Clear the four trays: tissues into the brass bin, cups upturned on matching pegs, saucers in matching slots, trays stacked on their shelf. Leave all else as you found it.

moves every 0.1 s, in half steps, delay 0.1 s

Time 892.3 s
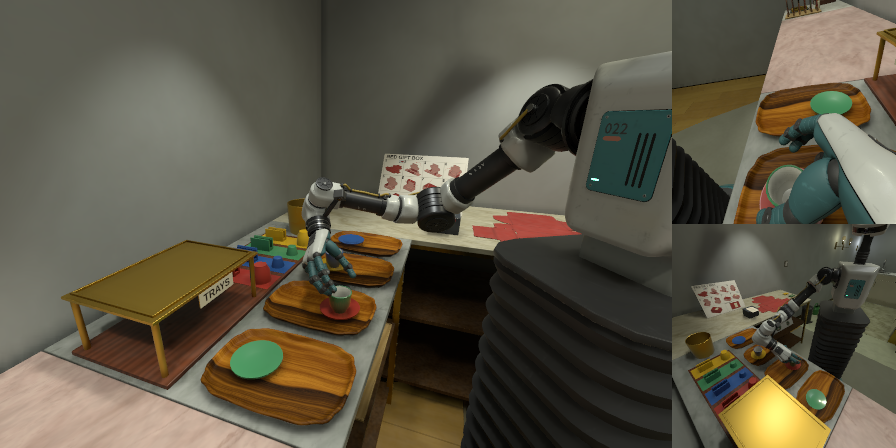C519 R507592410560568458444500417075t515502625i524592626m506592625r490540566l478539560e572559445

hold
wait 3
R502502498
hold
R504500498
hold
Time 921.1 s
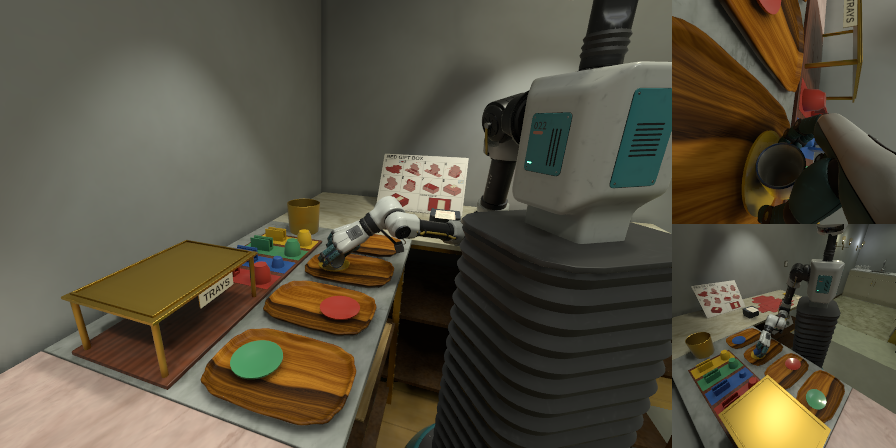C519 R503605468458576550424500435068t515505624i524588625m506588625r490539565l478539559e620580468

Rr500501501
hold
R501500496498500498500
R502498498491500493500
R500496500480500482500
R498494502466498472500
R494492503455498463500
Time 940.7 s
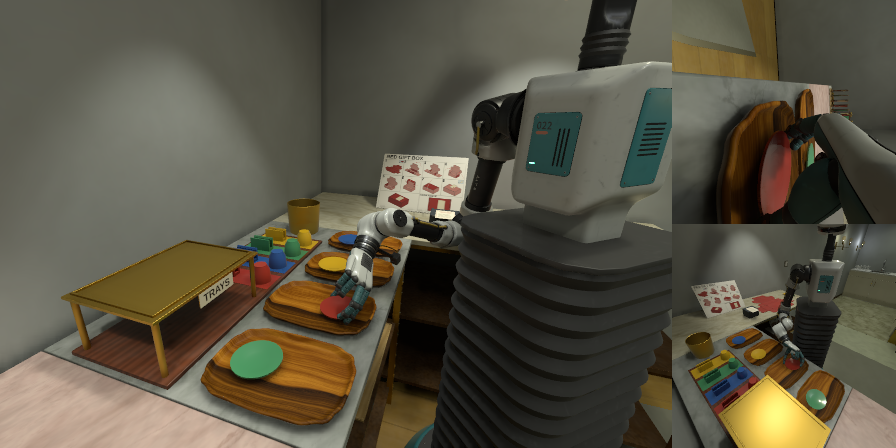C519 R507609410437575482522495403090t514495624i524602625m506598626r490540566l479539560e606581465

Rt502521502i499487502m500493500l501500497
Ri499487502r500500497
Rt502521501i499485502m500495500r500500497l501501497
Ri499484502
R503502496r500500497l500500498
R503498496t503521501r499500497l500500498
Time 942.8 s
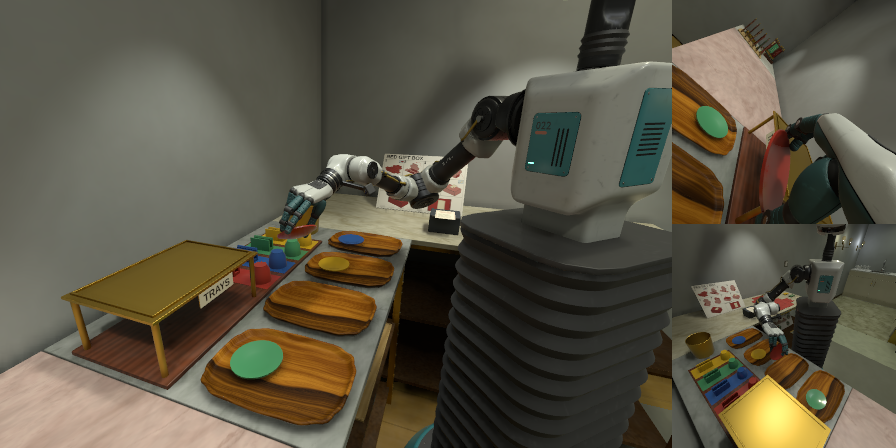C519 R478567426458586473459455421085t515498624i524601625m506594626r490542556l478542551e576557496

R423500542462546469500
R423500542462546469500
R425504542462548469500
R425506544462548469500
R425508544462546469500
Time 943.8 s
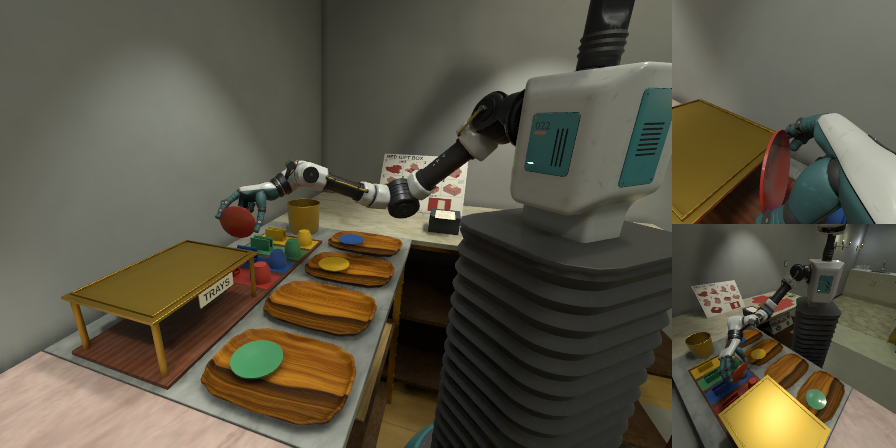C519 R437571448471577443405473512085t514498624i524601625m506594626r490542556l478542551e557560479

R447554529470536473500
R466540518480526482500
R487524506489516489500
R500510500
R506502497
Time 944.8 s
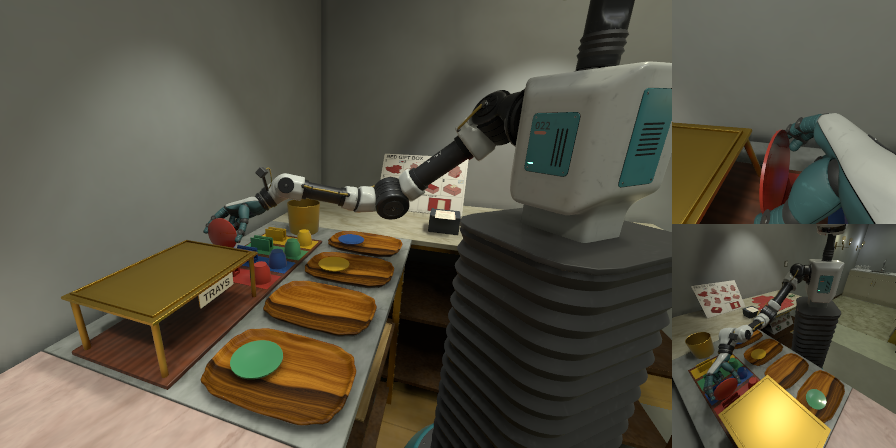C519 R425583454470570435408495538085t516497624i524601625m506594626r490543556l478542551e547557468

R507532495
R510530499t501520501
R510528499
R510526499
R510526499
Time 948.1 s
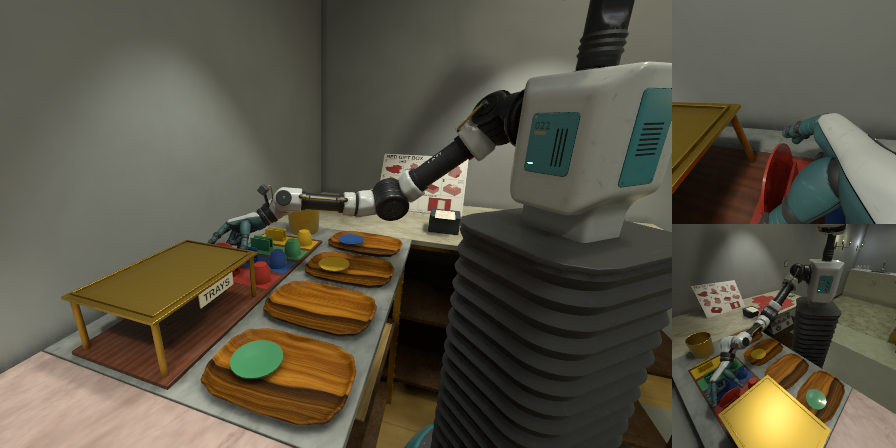C519 R426593455470569434407495537096t515488623i524605625m506606625r490540566l479539560e546557466

R536454534519502490500
R556474558530502484500
R570488574538504479500
R577498585541506477500
R579502585543508474500
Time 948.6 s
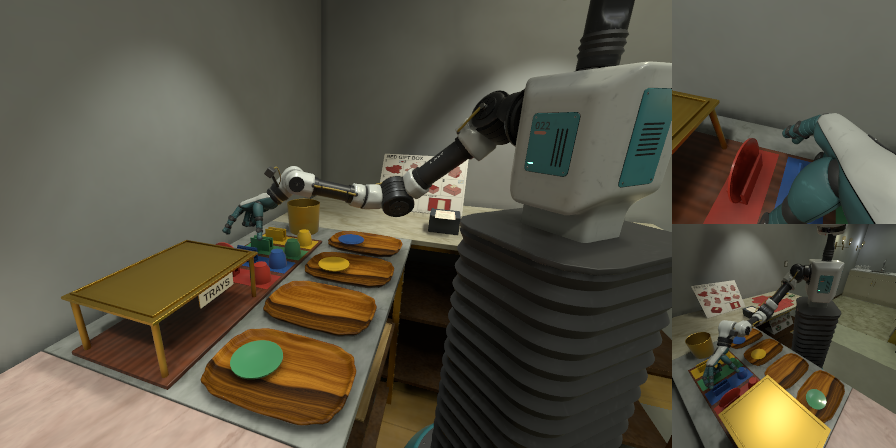C519 R437585469478585453408497539096t515488623i524605625m506606625r490540566l479539560e553558476

R583506584543510474500
R587508582543512474500
R588510578541514475500
R592510575541514475500
R596512573541516475500
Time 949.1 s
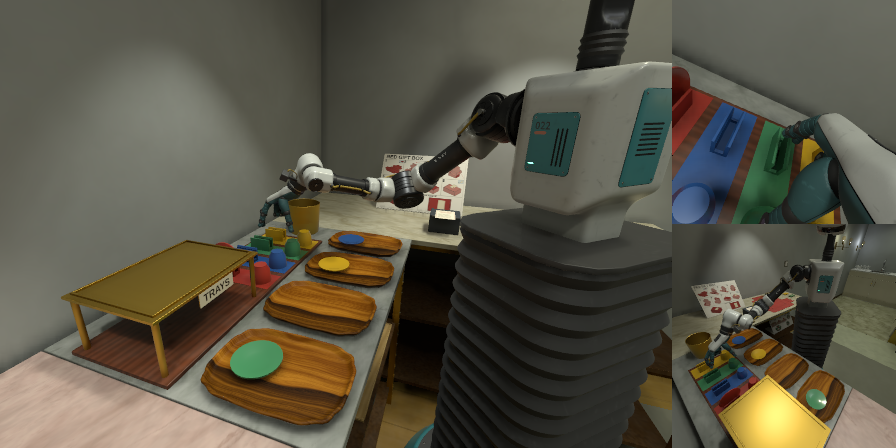C519 R458588491495599488412501548096t515488623i524605625m506606625r490540566l479539560e563555490

R599514568541516473500
R603516562541518473500
R604518557539518475500
R607520551537518475500
R612522544535516475500
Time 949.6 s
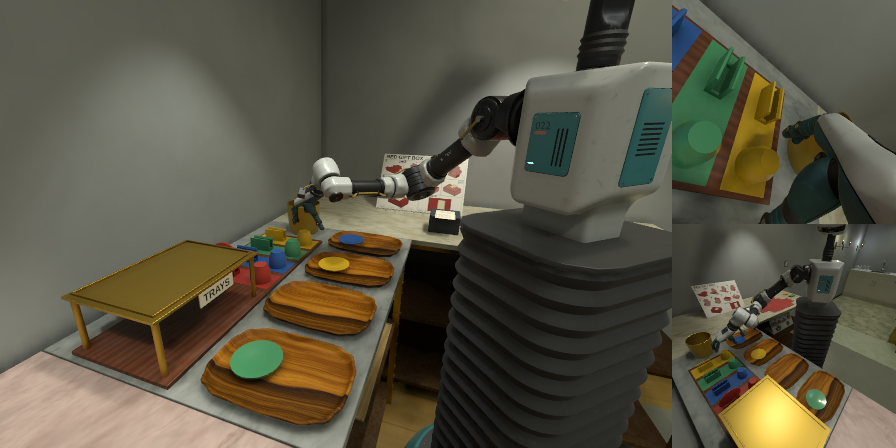C519 R483591508517596522420500560096t515488623i524605625m506606625r490540566l479539560e574552501

R616522538535516475500
R617524534533518476500
R614524528529518476500
R605522521526514479500
R580518514518510484500
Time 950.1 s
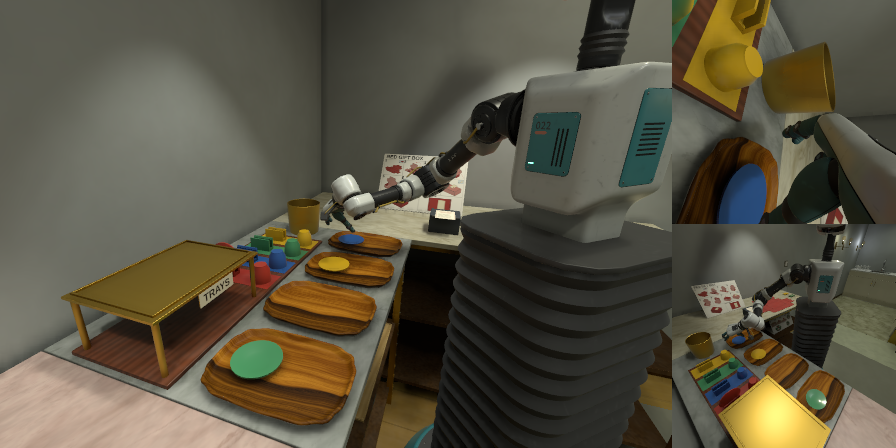C519 R511596518539581543429496571096t515488623i524605625m506606625r490540566l479539560e586551506

R552512510513508490500
R525504503
hold
R504500500
R504500500
hold
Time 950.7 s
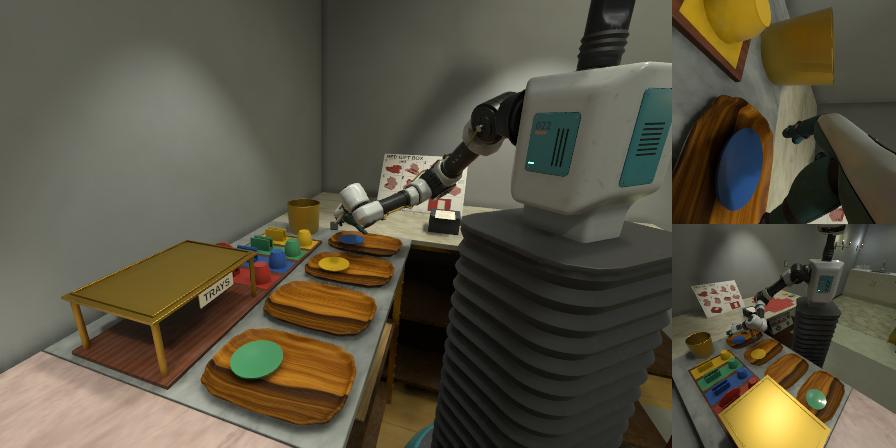C519 R520598520545575548432494573096t515488623i524605625m506606625r490540566l479539560e592552506

R502516498
R500538498
R500550498
R502546498
R502534498
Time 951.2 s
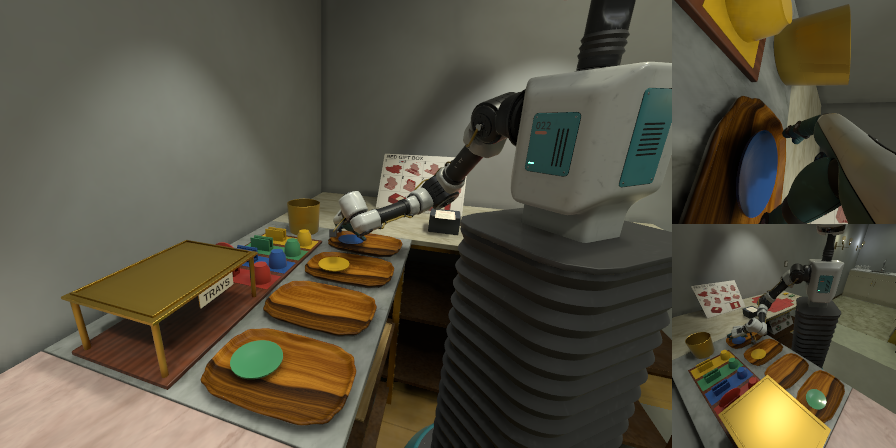C519 R519605520546575547432495574096t515488623i524605625m506606625r490540566l479539560e593559500

R504522498
R504510500
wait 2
R504500498
hold
Rt500508501i500491501m500491500
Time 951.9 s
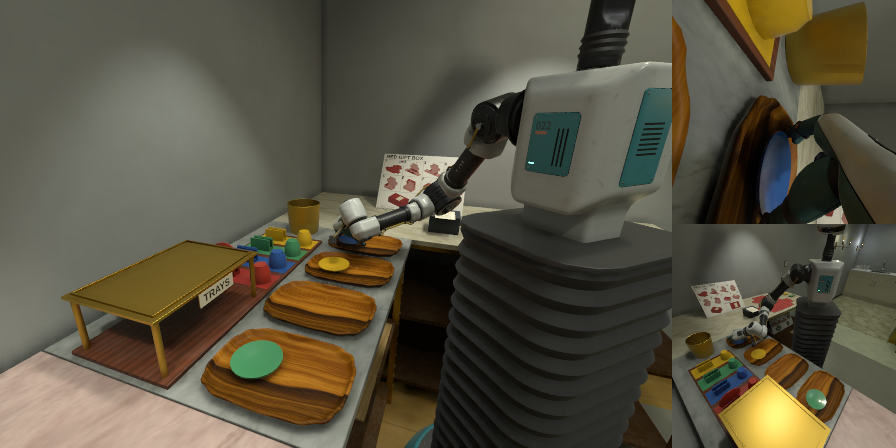C519 R519609520545575548432495573096t515488623i524605625m506606625r490540566l479539560e594563497

R504500498t500512501i500487501m500488500
R505502495t500514501i500488500m500488500
Rt501506503i500499501m500501501r500501499l500500499
Rt502512505i499495503m500500501r500500498l500500498
Rt502518505i499489503m500496500r500500497l500500497
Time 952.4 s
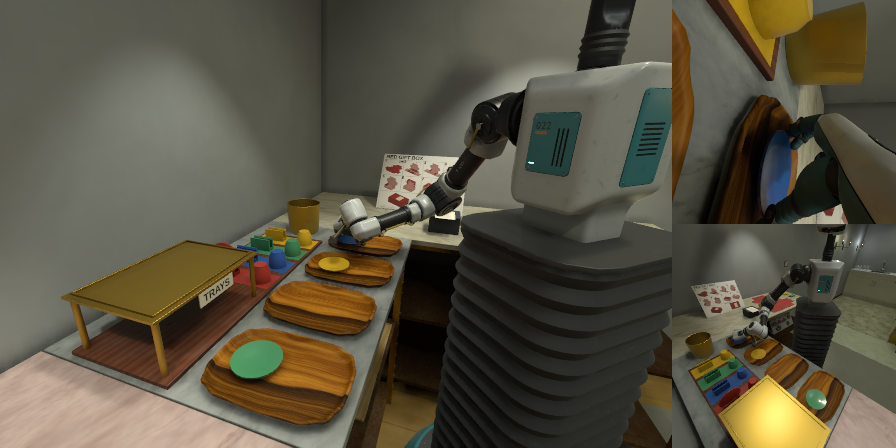C519 R519609519545575548432494573092t514493624i524602625m506597626r490540566l479539559e594563496

Rt502518503i499486503m500493500r500500497
Rt503517502i499484502r500500497l501500497
Rr500500497
Rm501496500r500500497l501501498
Rr500500497l500500498
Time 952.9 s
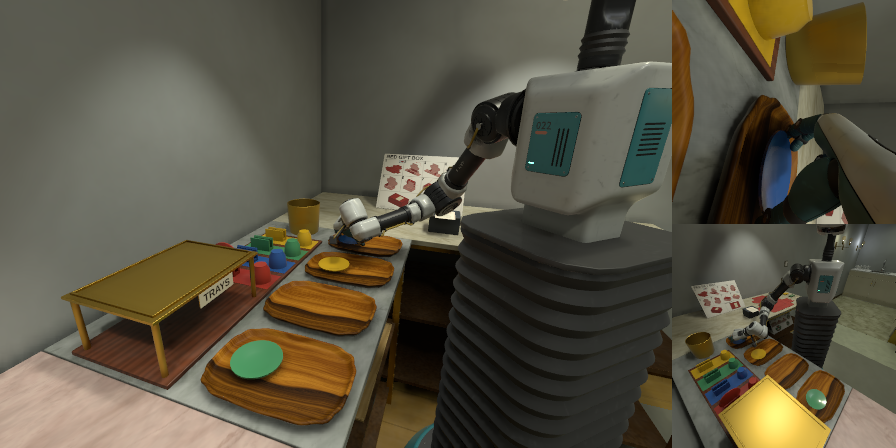C519 R519609520545575548432494573087t514495625i524601625m505594626r490540561l479540555e594563496

hold
R504496498r500501498l500500498
R504488498
R502468498
R498450498i498486502r499501499l500501499
R479440497497496504500
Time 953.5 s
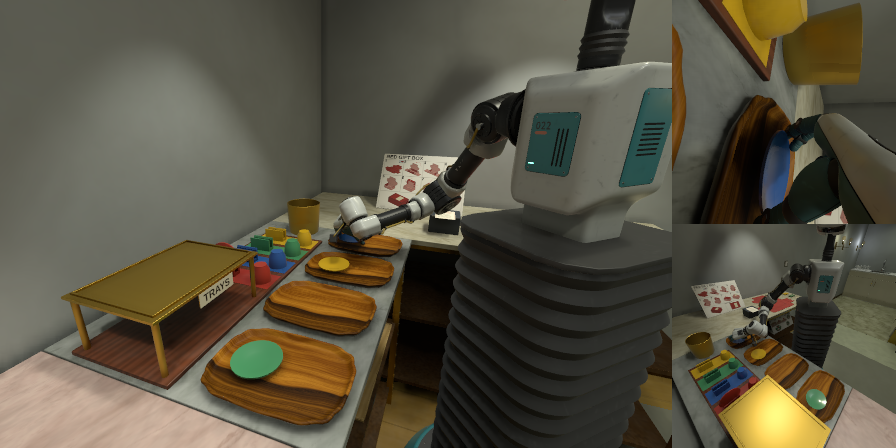C519 R519607519545575547432495573087t515495625i524600625m506594626r490541558l479540552e593561498

R453440494491490509500
R428442491486486514500r500501499l500501499
R412446489482484516500
R407450485480484519500
R405452484480482519500
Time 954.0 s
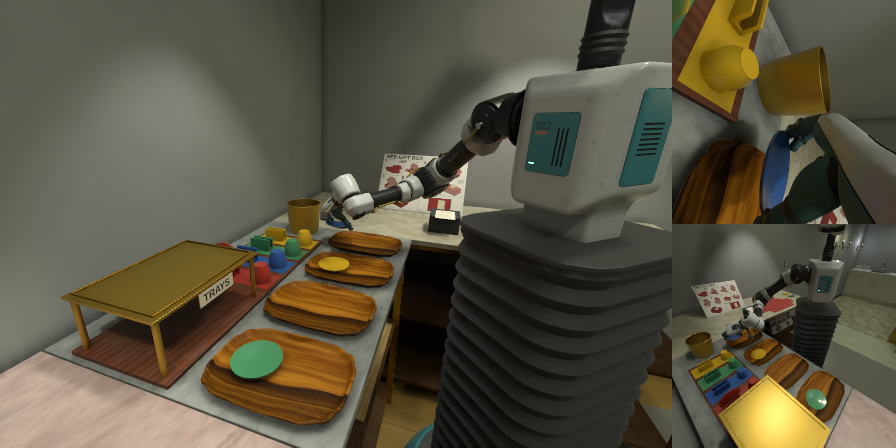C519 R505593518535583544427495568087t515495625i524600625m506594626r490542556l478542551e585550506

R406460478474482519500
R410470471468480520500
R410478461462478521500
R413486452458478521500
R414492444452478522500
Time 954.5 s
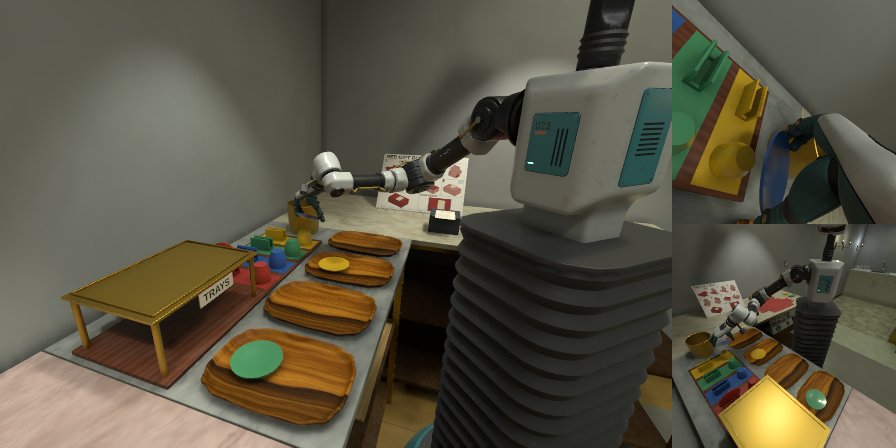C519 R479584511515596526417498556087t515495625i524600625m506594626r490542556l478542551e573547504

R416498440450480522500
R421498435449482525500
R423500431447484527500
R425498433445486529500
R427498435445490531500t500517502i498485502r500501499
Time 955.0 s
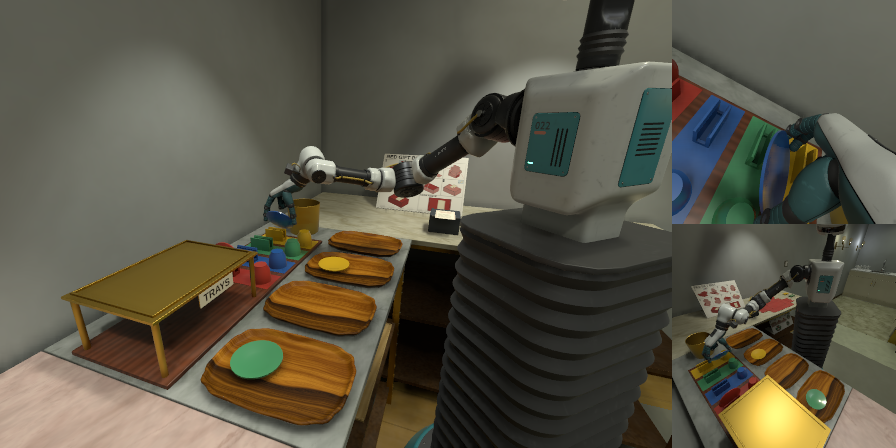C519 R456583494495599484409502541087t515495625i524600625m506594626r490542556l478542551e564549497

R430496440444496533500
R433496446444500533500
R446496458453502528500
R464498470466504520500
R484498482481504512500
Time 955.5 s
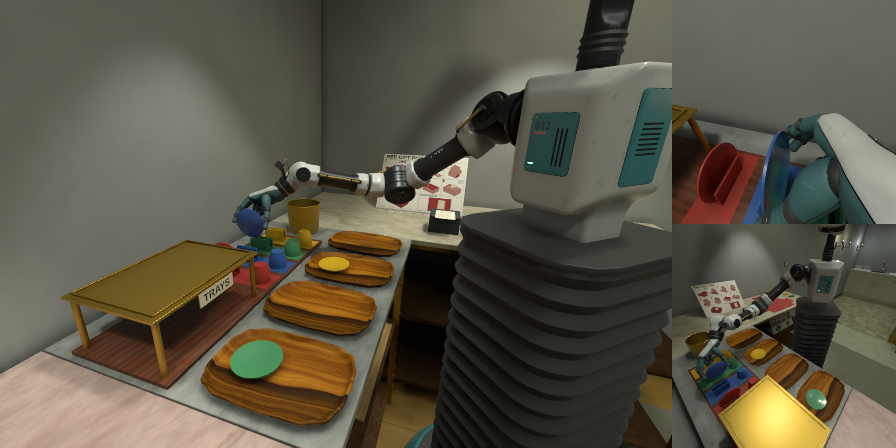C519 R436581479474576441407496537087t514495625i524600625m506593626r490543556l478542551e556551488

hold
hold
hold
hold
hold
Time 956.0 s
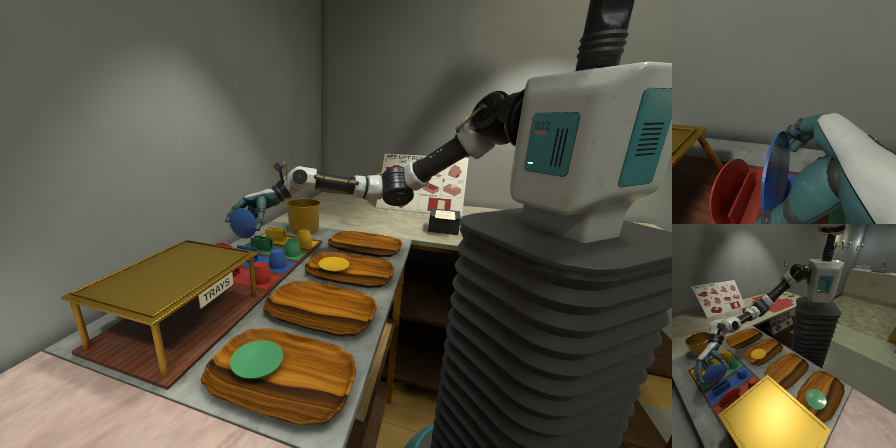C519 R433581477469570435408495538087t514495625i524600625m506593626r490543556l478542551e555552486

R508498499500500500500t502517503m500498500
R508498497
R508498497
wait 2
R504500501506500497500
R504504503512500497500
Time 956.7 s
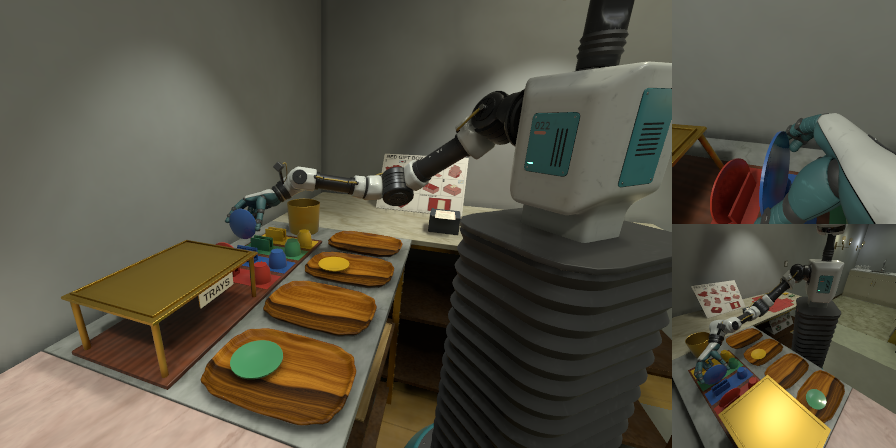C519 R433581476469570435408495538087t515494625i523600625m506593626r490543556l478542551e555552486

R504514501
R508528499
R508530499
R508526499t502516503i499485503
R510524499
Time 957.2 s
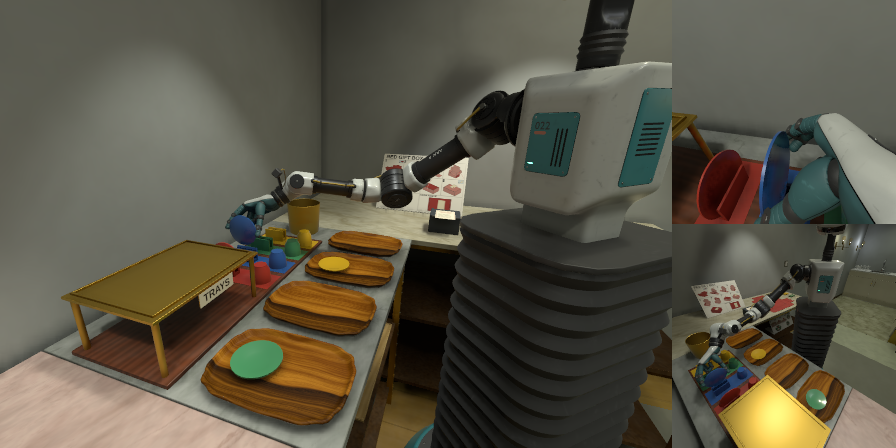C519 R433587477470573438408494538087t515494625i523600625m506593626r490543556l478542551e553553483

R510524497
R510526499
R510526501
R512526502
R512524500
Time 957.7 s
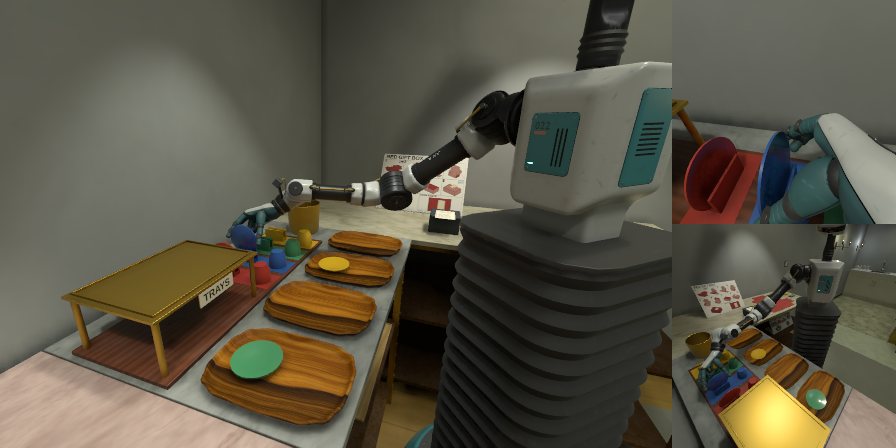C519 R433595478470573438408494538088t515494625i524600626m506593626r490543556l478542551e552554481

R512516499
R512510499
R510500499
Rt500516502
hold
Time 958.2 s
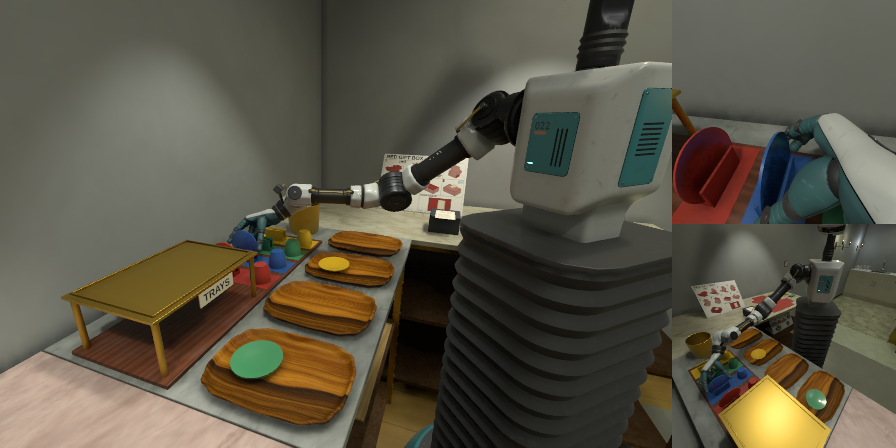C519 R433599478470573438408494538088t515494625i524600626m506593626r490543556l478542551e552555480

hold
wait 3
R512494499t502516503i499485502
hold
hold
hold
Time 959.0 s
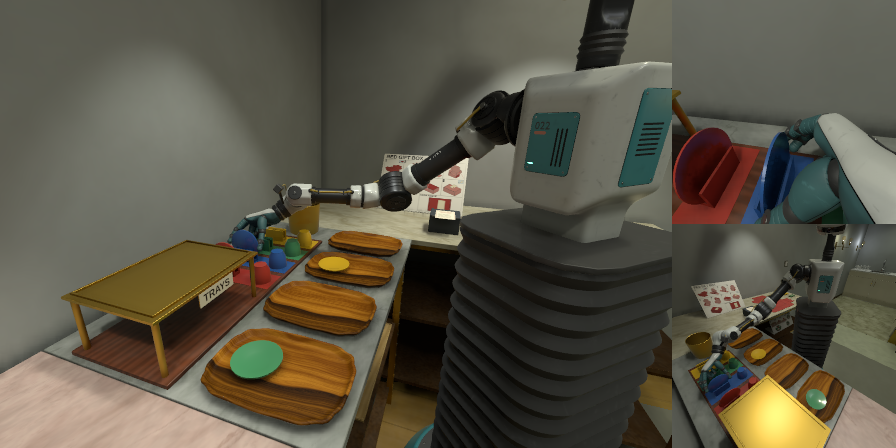C519 R433598478470573438408494538087t514493625i524599626m506593626r490543556l478542551e552554480

Rt501513502i499489502m500499500
R510496497t500504501i500496501m500499500
Rt500499500i500501500m500501500
Rt500497499i500503500m500504500
R512496497t500497499i500504499m500506500
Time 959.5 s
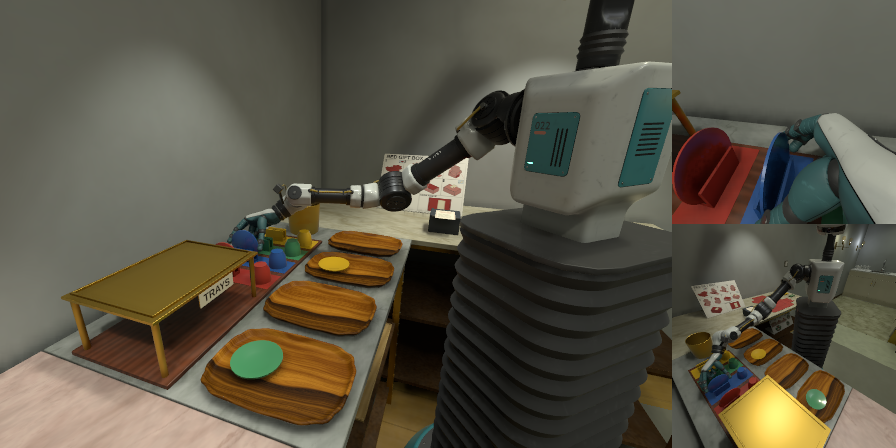C519 R433599478470573438408494538090t514492624i524600626m506593626r490543556l478542551e552554479

Rt501497499i500504499m500512500r500498504l500498504
Rr500499503l500499503
Rr500498506l501498505
Rt500499500r500499504l501500503
R512494497l500500503
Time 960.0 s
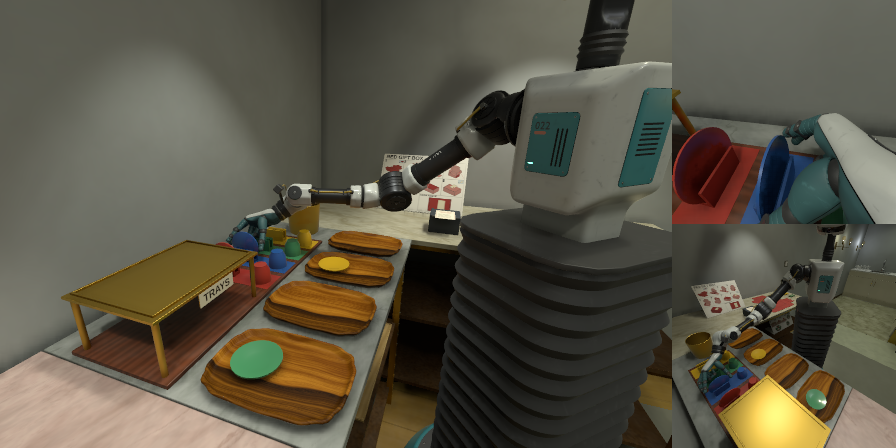C519 R433599478470573438408494538096t515489623i524606624m506605626r490541560l478540555e552554480

R510486497r500500502l500500502
R510476499r500500502
R510458499r500500502l500500501
R512444497r500500502l500500501
R520436498502496498500r500500502
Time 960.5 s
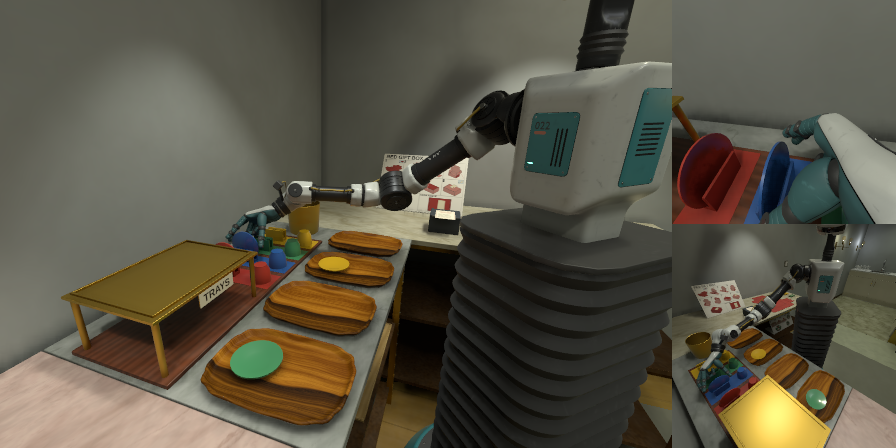C519 R433595478470573438408494538096t515488623i524606624m506606626r490540564l478540558e552554481

R530432496502488500500
R554436495502472500500
R578442492504458501500l501499501
R597454490504446501500
R605466489504440501500
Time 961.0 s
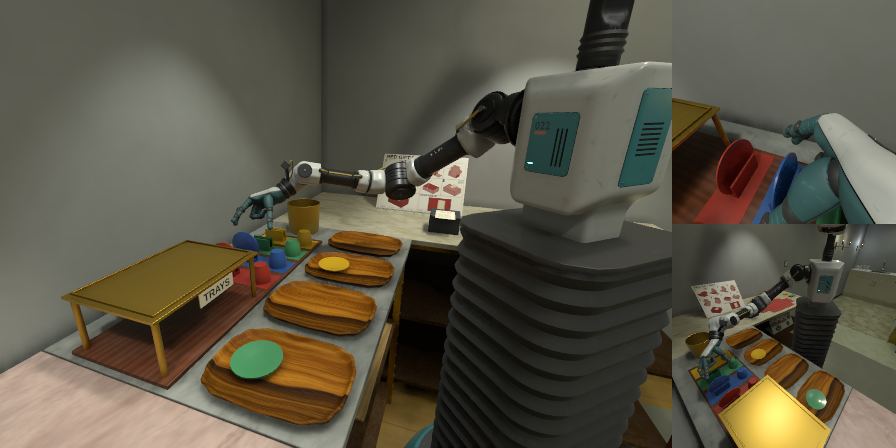C519 R442580477482574435402494521096t515488623i524606624m506606626r490540566l478539559e559548494

R609478488504438501500
R613486486504436501500
R613492484504434501500
R615496486504434501500
R611508486502438502500
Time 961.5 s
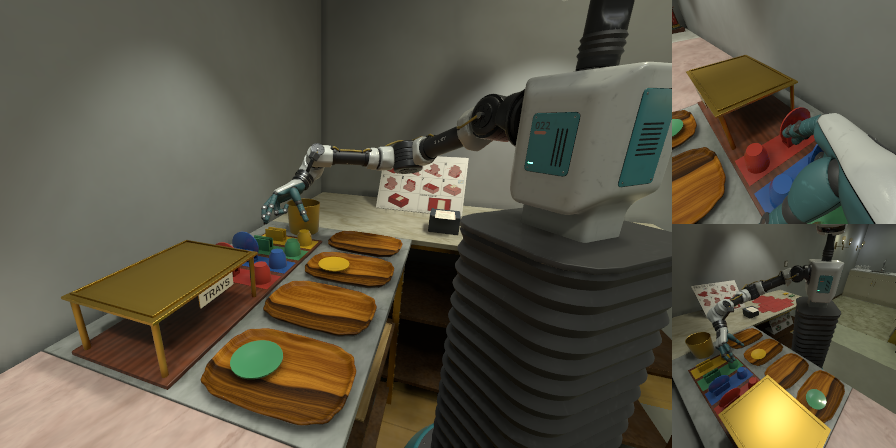C519 R469576473517577438406494467096t515488623i524605624m506606626r490540566l479539560e566531510

R605520487502442502500
R595542486502448502500
R583562488502454502500
R571578487502460502500
R561578488502466502500
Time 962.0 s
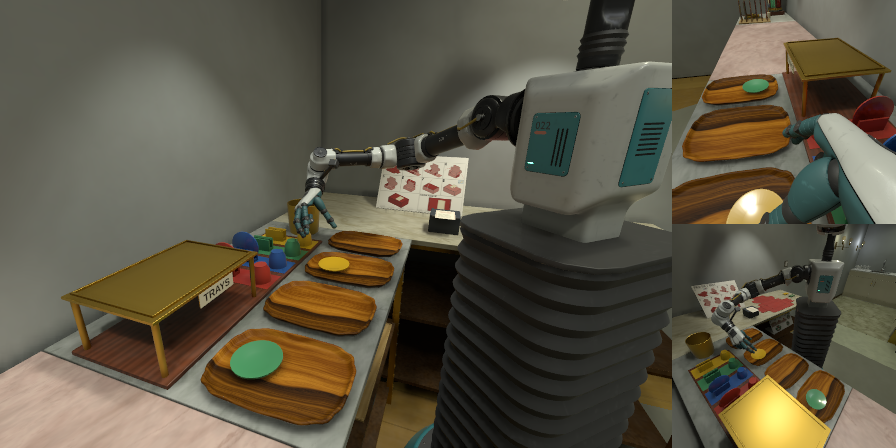C519 R494584470543578454432495427096t515488623i524605624m506606626r490540566l479539560e569531511

R545562492502476502500
R533540494502486502500
R518518498502494502500
hold
hold
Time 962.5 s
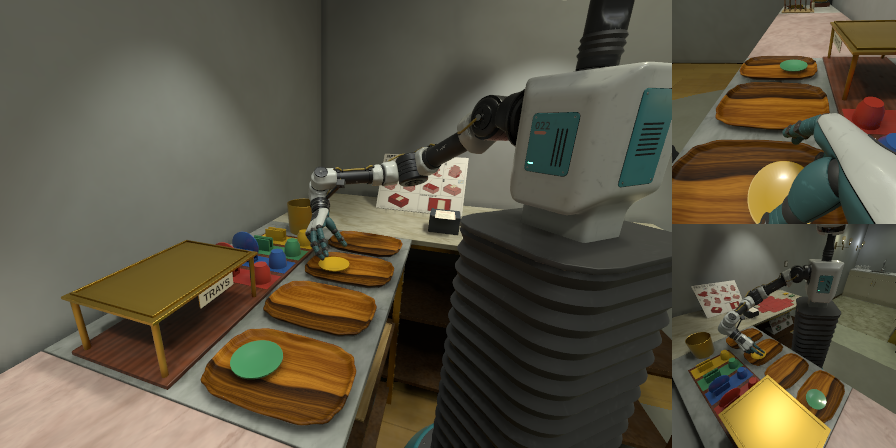C519 R503598468550578464447495415096t515488623i524605624m506606626r490540566l479539560e570542505

hold
hold
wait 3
R504522501
R504544501
R504550498
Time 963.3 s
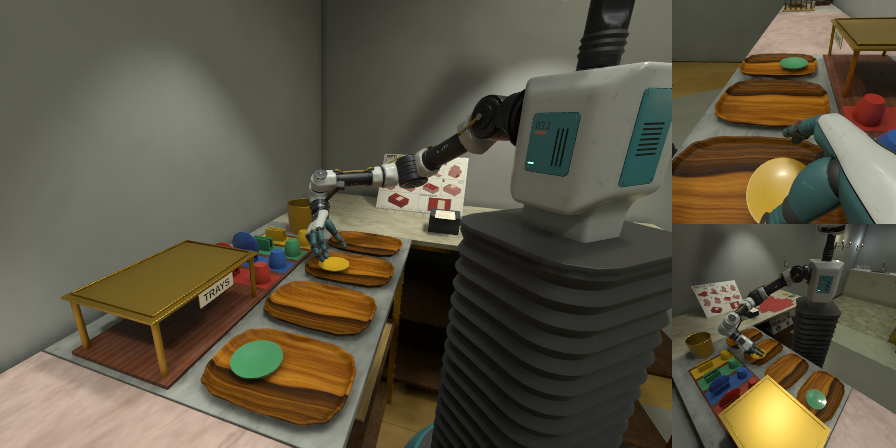C519 R503601468550579464447495415096t515488623i524605624m506606626r490540566l479539560e569543505

R504540498
R506528499
R506516499
R506506499
hold
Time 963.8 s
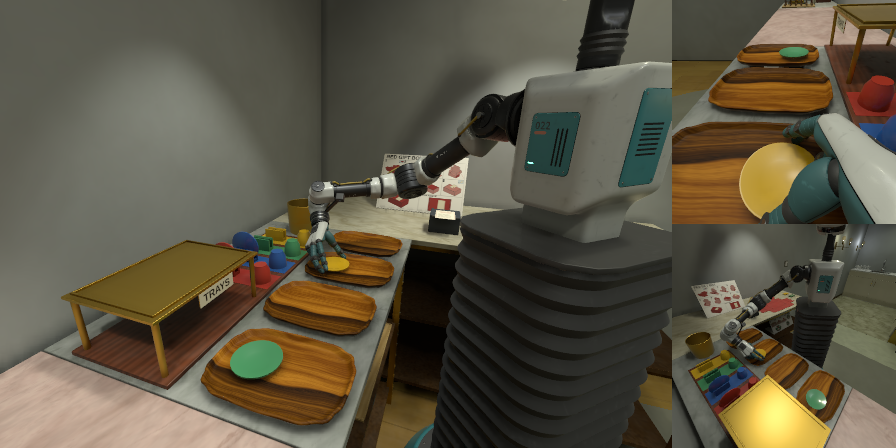C519 R503609468550578464447495415096t515488623i524605624m507606626r490540566l479539560e568550499

Rm499501500
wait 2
R508500501t500511502i500489501m499489500
Rt500505501i500498501m499498500
Rt500513503i500494501m499492500r500500497l500501498
R506502501t500519503i499491501m499489500l501500497
Rt500520502i499489501m499488500r500500497l501500497
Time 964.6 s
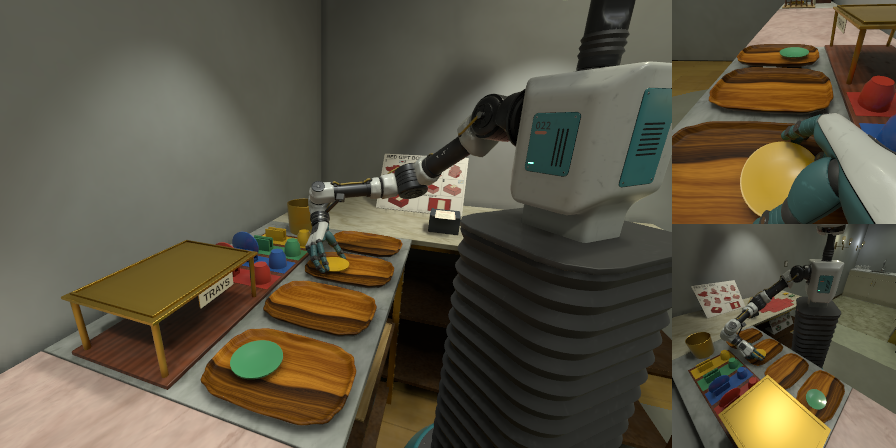C519 R503609468550578464447495415093t516494625i524601626m507603625r490540565l479539559e568550499

Rt499518502i499497500m499488501r500500497l501500497
Rt498517502i500503499m499486501r500500497
Rt497517502i500503499r500500497l500500498
Ri500503499r500500497l500500498
hold
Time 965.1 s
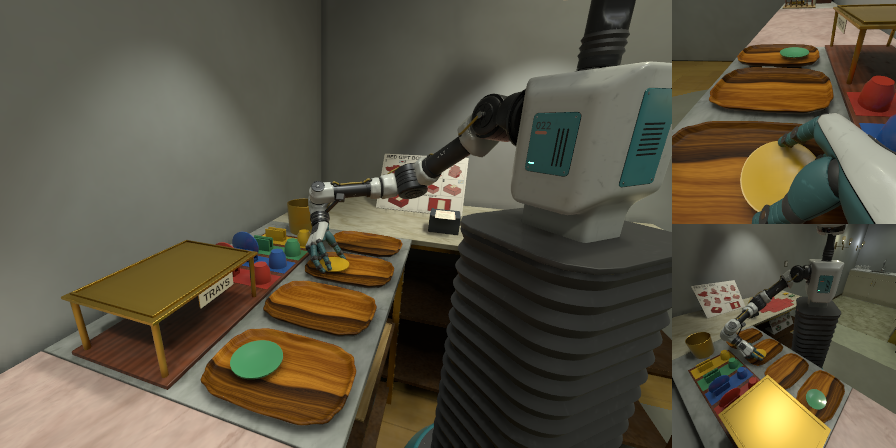C519 R503609468550578464447494415084t517498626i524591628m507602625r490540560l479539555e568550498

Ri500503499r500501498l500501498
R506498499
R506490499
R506472501t497517501r499501499l500501499
R504452503t498514501i499499499m501486500
R496440517512504500500
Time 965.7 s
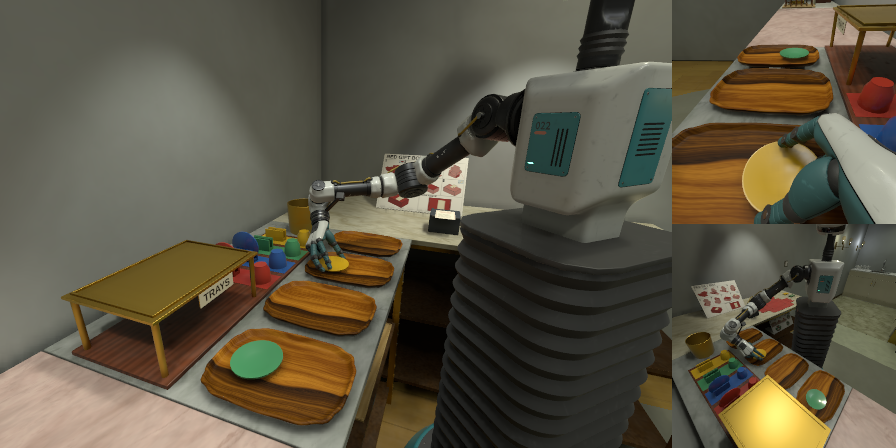C519 R503607468551578464447495415082t515499626i524590628m505603625r490541557l479541552e568549500

R481438539526510501500i500501499r500501499l500501499
R469440560538514501500
R459444576547518502500
R458448584551520504500t500515502i500505499m500485501r500501499
R461450588553522505500
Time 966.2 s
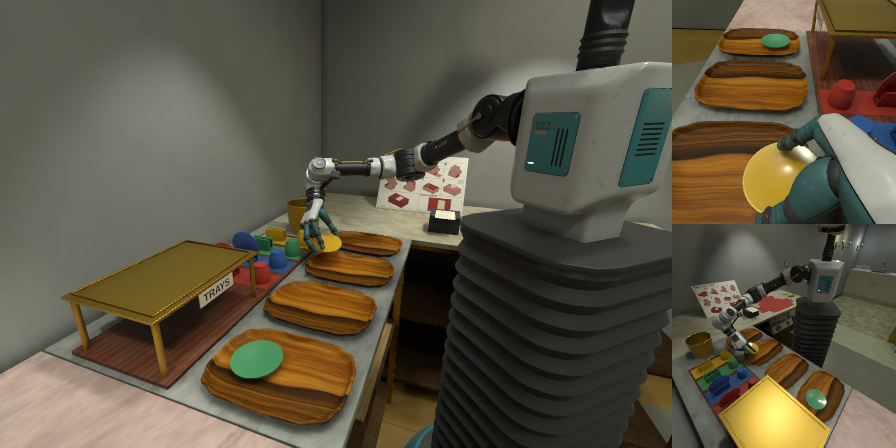C519 R496593480548585479441514421081t515498625i523586629m506602625r490542556l478542551e567537507

R465450589555524507500
R469450591556526509500
R473452588554526513500t500514501i500503498
R475454588556528513500
R479454589556528515500
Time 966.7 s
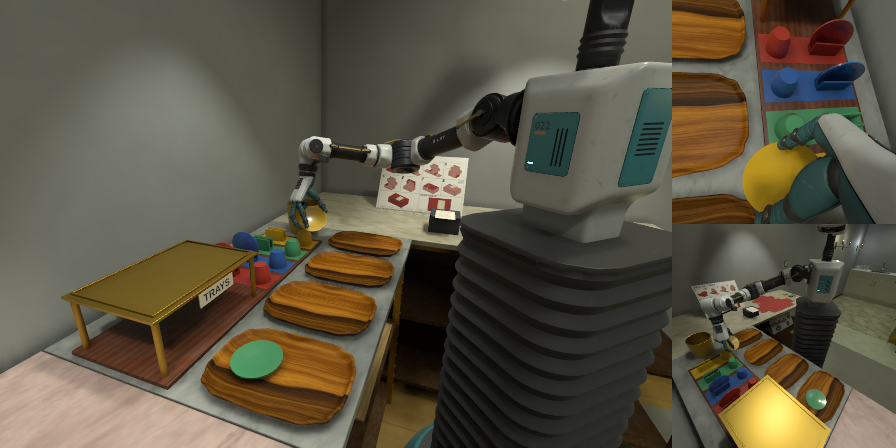C519 R484582503542590511425541449081t515499626i523587629m506603625r490543556l478542551e564531508

R481456587557530517500
R485458587555530521500i500499500
R488460584555530523500
R492462584558528525500
R494466579556528527500
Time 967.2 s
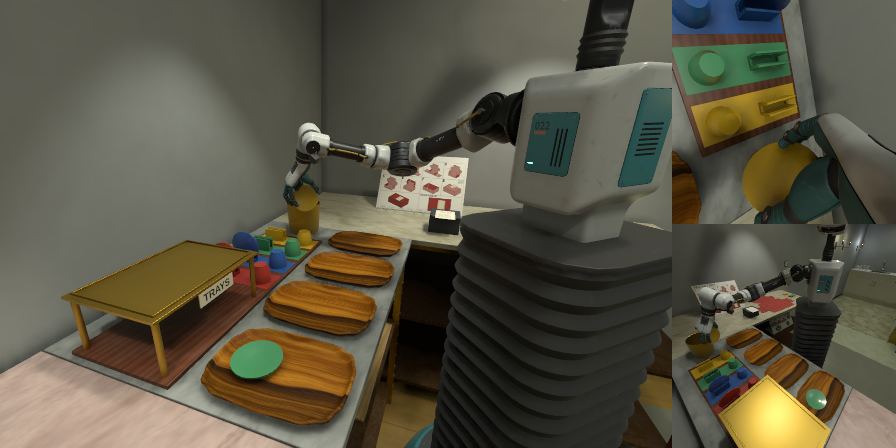C519 R476571527535583543410542491082t515499626i523588627m506603625r490543556l478542551e562534506

R497468575554528527500
R501472570552524528500
R505478556545520525500
R507486537533514518500
R509490521520508512500
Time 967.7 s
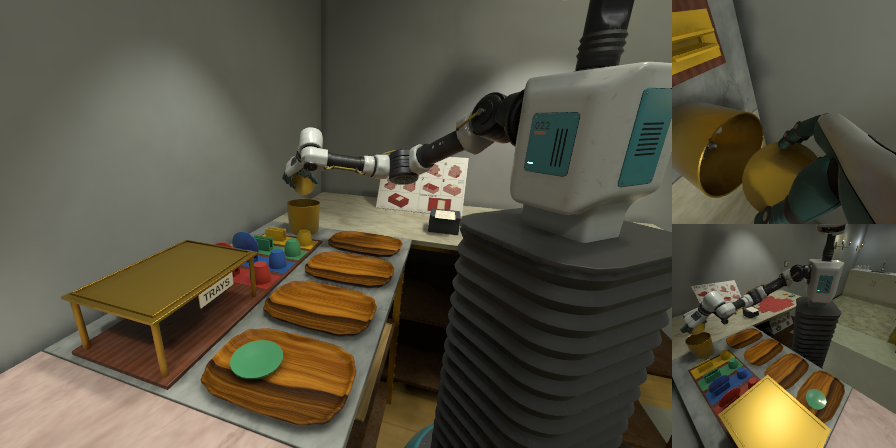C519 R473562546530566569405516526081t515499626i523588627m506603625r490543556l478542551e562540502

R509494509
hold
hold
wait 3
R512498500
hold
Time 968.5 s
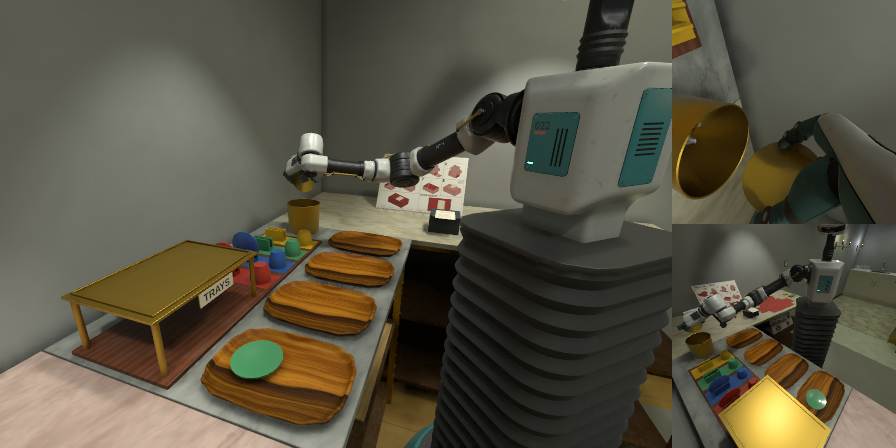C519 R473561549529561573405509530081t515499626i523588627m506603625r490543556l478542551e562541502

hold
hold
hold
Rt500513501i499499500m501485500 B506504500
B516510501
B526516501
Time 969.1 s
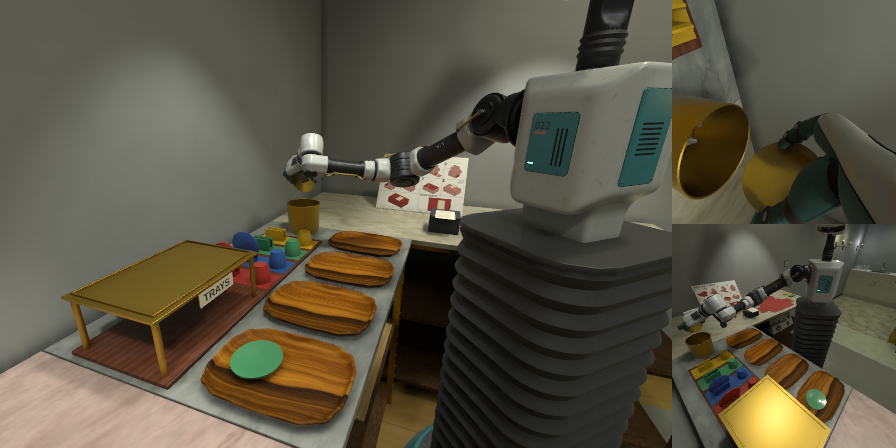C519 R472561548529562573405509530081t516499625i523587627m506603625r490543556l478542551e562541501

B534520501
R505496493 B539524501
B541525502
B538524502
B534521501
